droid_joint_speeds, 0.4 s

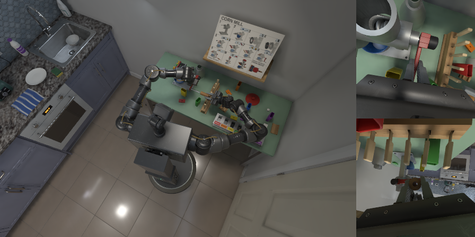R joints 72 63 -81 114 -28 10 51, 539 -198 160, 33 82 -47, -93 19 -32, 26. L joints 105 -7 -105 74 -69 -4 -20, 626 -59 166, 41 -10 -91, -20 -98 1, 9. Torso joints 749. Base. Camera -229 -244 1489, 35 15 -92, 29 -96 -5

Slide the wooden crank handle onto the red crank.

[-0.04, 0.00, -0.01, 0.02, 0.06, -0.08, -0.14, 1.00, 0.00, 0.00, 0.00, 0.00, 0.00, 0.00, 0.00, 0.94, 0.000, 0.000, 0.000, 0.000]
